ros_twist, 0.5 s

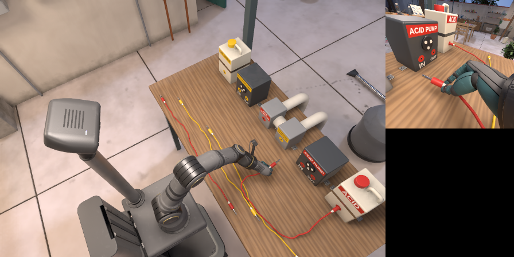R 543 -34 931, 58 9 -81, 14 -99 -1, 0, tips 13 30 105, 14 47 106, 6 37 56. Base. Camera 120 -319 2106, 16 48 -86, 88 -47 -10

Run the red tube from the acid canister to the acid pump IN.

twist: {linear: {x: 0.110, y: -0.095, z: -0.041}, angular: {x: -0.01, y: 0.00, z: -0.36}}
gripper: {position: 0.000}
thumb: {thumb_x: 0.000, thumb_y: 0.005, thumb_z: -0.003}
index: {index_x: 0.000, index_y: -0.007, index_z: -0.002}
middle: {middle_x: 0.000, middle_y: 0.000, middle_z: -0.003}
cmd_vel: {linear: {x: 0.000, y: 0.000}, angular: {z: 0.000}}
